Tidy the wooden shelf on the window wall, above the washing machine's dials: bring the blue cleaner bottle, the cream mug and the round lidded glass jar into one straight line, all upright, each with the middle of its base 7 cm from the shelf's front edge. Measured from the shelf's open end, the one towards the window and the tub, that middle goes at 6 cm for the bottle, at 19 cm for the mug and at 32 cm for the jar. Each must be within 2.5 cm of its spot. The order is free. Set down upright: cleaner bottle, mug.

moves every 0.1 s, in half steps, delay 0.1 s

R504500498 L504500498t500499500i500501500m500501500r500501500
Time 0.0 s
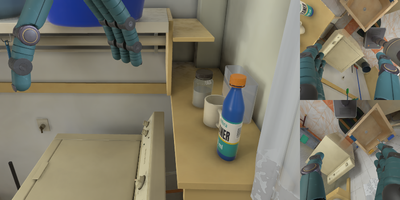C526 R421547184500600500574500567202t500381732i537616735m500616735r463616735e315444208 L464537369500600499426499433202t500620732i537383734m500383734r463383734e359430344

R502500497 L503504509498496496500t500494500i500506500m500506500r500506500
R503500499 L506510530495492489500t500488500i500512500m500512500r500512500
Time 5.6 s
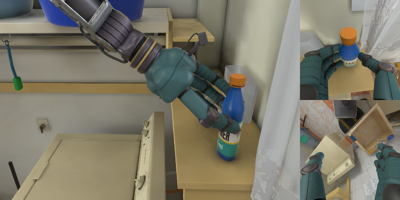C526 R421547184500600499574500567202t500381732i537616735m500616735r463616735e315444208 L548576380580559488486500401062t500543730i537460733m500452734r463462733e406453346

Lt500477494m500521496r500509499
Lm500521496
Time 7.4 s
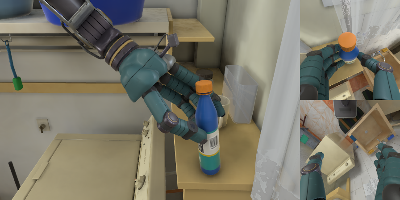C526 R421547184500600499574500567202t500381732i537616735m500616735r463616735e315444208 L530575370574558466458500409060t500541731i537465734m500453735r463465733e401450349

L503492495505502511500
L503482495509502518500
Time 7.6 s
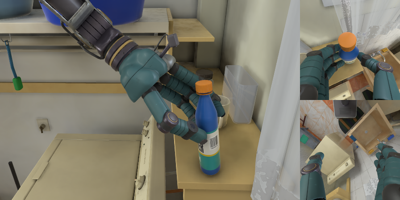C526 R421547184500600499574500567202t500381732i537616735m500616735r463616735e315444208 L530575370572560466457500410060t500541731i537465734m500453735r463465733e400450348

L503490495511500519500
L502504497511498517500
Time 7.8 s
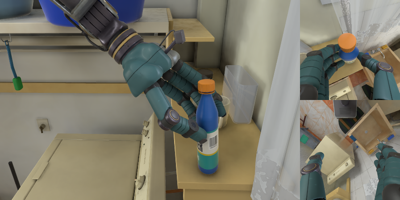C526 R421547184500600499574500567202t500381732i537616735m500616735r463616735e315444208 L530574369567567469457501410060t500541731i537465734m500453735r463465733e399448347

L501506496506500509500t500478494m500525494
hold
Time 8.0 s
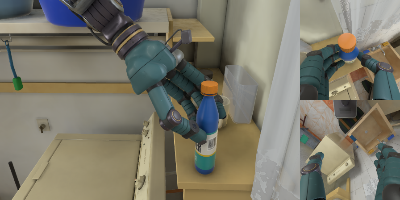C526 R421547184500600499574500567202t500381732i537616735m500616735r463616735e315444208 L530575369564571470457501410060t500541731i537465734m500453735r463465733e399448346

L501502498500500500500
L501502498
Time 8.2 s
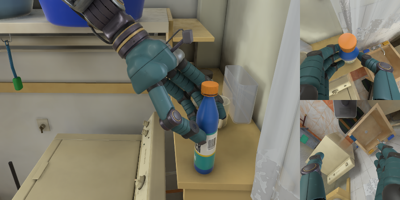C526 R421547184500600499574500567202t500381732i537616735m500616735r463616735e315444208 L530575369564571470457501410060t500541731i537465734m500453735r463465733e399448346

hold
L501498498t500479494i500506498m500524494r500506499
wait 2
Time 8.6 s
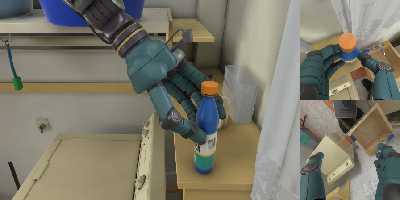C526 R421547184500600499574500567202t500381732i537616735m500616735r463616735e315444208 L530575369564571470457501410060t500541731i537465733m500453735r463465733e399448346

L502498497
L501496498
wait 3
